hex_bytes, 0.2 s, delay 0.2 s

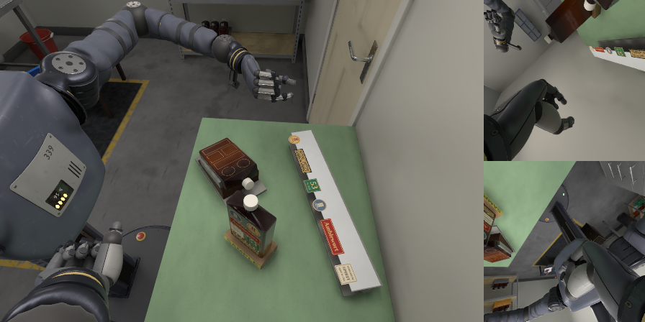R -194 354 144, -9 30 95, -54 79 -30, 0, tips 21 44 81, 17 48 125, 6 44 75, -10 40 66, -22 39 60. L 109 413 531, 97 2 -23, 23 -7 97, 18, tips 15 -24 125, 15 -69 125, 6 -43 74, -10 -40 66, -22 -39 60. Camera 726, -2 80 60, 100 3 0

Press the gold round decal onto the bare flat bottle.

7D374293E944776920FFF80080080080080080080080080080080080080080080080D7CA8298AB775926CFC800800800800800800800800800800800800800800800
